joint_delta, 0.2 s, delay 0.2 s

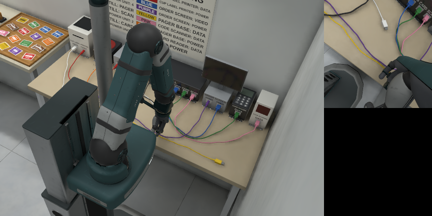R joints -84 26 136 18 0, 76 291 924, -6 -60 -80, 8 79 -61, 39, tips 15 10 116, 15 85 117, 6 43 74. Torso joints 711. Base. Camera 428 -484 2039, -26 62 -74, 89 45 6

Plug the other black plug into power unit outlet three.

R501500500500499501t500500500i500500500m500501499 B506500511
